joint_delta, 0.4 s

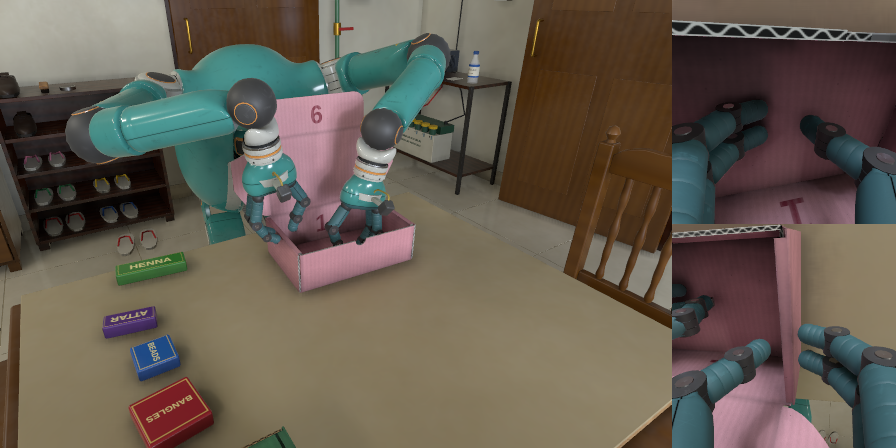R joints 112 54 -58 83 -80 99 -36, 563 -107 102, -12 19 -98, 2 -98 -19, 21, tips 0 -19 145, 12 19 146, -12 19 146. L joints 135 47 -106 82 -57 60 -37, 573 22 36, -3 -25 -97, 2 -97 25, 25, tips 0 21 145, 12 -20 146, -12 -20 147. Torso joints 316. Base. Camera 1234 -331 475, -80 39 -46, 44 90 0

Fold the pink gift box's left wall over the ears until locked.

R386566627538614362425503t500498501i500500500m500502501 L486498501493505498489511t500500500i500480505m500500500 B500500500
